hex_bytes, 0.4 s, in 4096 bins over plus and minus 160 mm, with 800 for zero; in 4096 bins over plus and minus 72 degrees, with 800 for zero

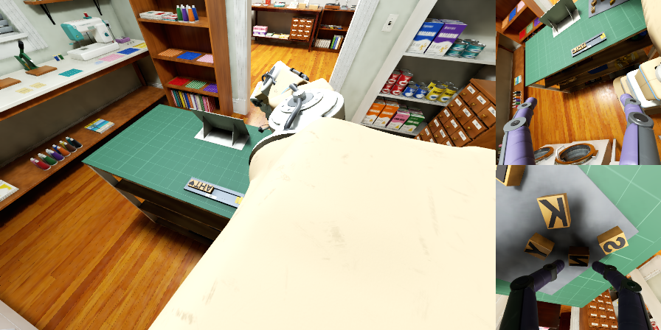R 179 601 653, 36 93 -1, 1 0 100, 43, tips 0 -30 146, 0 29 147. L -274 253 -28, -4 77 63, 76 43 -48, 126, tips 0 75 146, 0 -74 147. Base. Head -70 50. Camera 1505, 0 77 64, 100 0 0

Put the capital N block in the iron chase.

82B80587E800800800A89800800800800800800800800800800800800000800800800800800800800800800800800
